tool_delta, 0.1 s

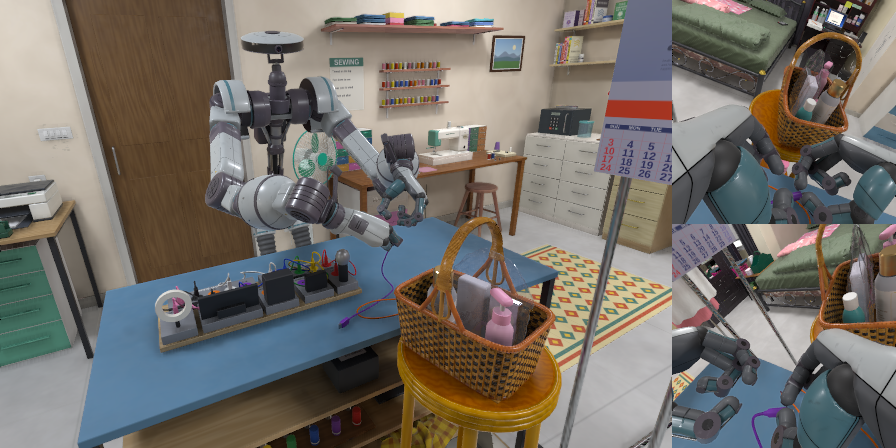R 110 387 905, 39 60 70, 76 22 -61, 0, tips 24 43 134, 27 69 135, 9 55 79. L 134 353 932, -56 69 -45, -76 -22 61, 9, tips 24 -37 133, 26 -79 135, 9 -54 93. Base. Camera 576, -2 35 94, 100 4 0

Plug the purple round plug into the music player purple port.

R500500500t501507496i501493496m500500500 L493499504499517499501t500500500i500500500m500500500 B500500500
